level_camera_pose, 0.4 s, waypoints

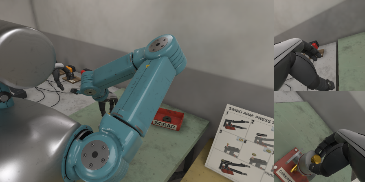R -117 485 697, 0 100 0, 48 0 88, 29, tips 15 25 124, 21 69 125, 4 69 126. L -347 418 870, 30 94 14, -17 19 -97, 70, tips 16 -4 124, 22 -89 125, 4 -89 125. Base. Camera 1460, 0 47 88, 100 -1 0
R471621424500600500548500588029t500500500i500500500m500500500 L413605468530594514483519403070t500500500i500500500m500500500 B500500500

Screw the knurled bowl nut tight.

R471621424501600500468500595029i500499500 L413604468530595514483519403070t500501500
